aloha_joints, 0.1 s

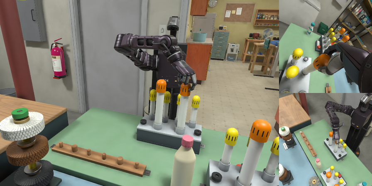R joints 121 26 -102 87 113 -57 14, 524 25 1187, -4 5 -100, 67 74 1, 36, tips 12 15 104, 21 63 105, 5 63 105, -9 36 47, -19 35 42. Torso joints 675. Base. Camera 1281 -122 1451, -93 -6 -37, -8 100 3
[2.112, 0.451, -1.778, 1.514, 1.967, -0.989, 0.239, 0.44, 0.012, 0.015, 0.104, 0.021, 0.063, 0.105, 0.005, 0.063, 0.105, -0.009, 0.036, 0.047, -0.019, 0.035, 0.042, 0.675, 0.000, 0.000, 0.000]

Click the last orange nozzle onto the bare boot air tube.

[2.091, 0.452, -1.792, 1.532, 1.949, -0.971, 0.248, 0.26, 0.017, 0.058, 0.084, 0.018, 0.040, 0.098, 0.005, 0.041, 0.097, -0.009, 0.036, 0.047, -0.019, 0.035, 0.042, 0.674, 0.000, 0.000, 0.000]
